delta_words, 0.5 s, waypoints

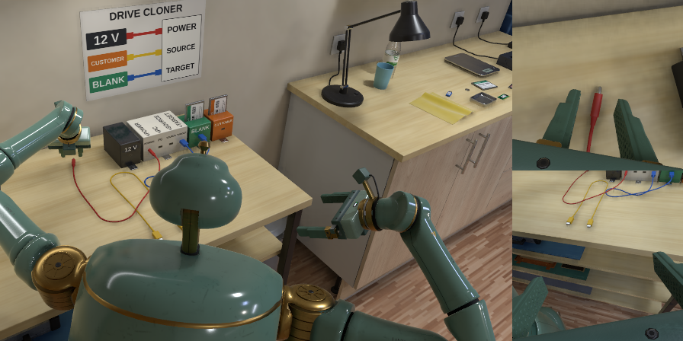R 214 715 883, -72 50 48, 50 -11 86, 110. L -439 893 1286, -14 85 51, 97 1 26, 36. Base. Camera 938, 7 57 82, 99 -12 0

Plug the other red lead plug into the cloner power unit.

R right 0 L right 3 down 28 tipaway 0 B500500500
